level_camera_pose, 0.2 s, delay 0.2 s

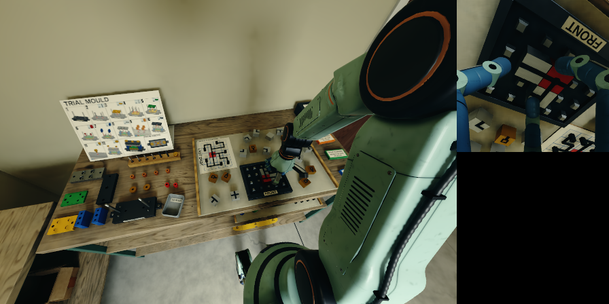R 207 611 331, -3 100 0, -98 -3 -20, 54, tips 0 -35 147, 31 17 147, -31 17 147. Base. Camera 682, 0 80 59, 100 0 0
R552653333497600500402497480054t500500500i500500500m500500500 B500500500

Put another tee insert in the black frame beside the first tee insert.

R538650327497600500400497500054i500501500
